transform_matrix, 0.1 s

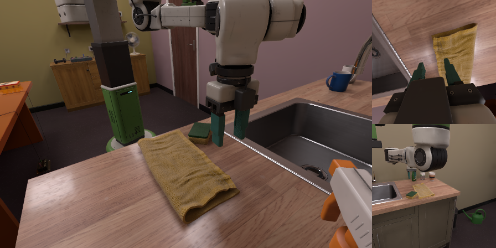R 909 -252 1033, 0 -2 -100, -34 -94 2, 50. Camera 1087 -566 1251, -62 63 -46, 73 68 -5
matrix: 0.939 -0.345 0.001 0.909 -0.344 -0.939 -0.018 -0.252 0.007 0.017 -1.000 1.033; gripper: 0.050

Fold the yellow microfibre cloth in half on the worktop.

matrix: 0.939 -0.343 -0.001 0.904 -0.343 -0.939 0.000 -0.254 -0.001 0.000 -1.000 1.041
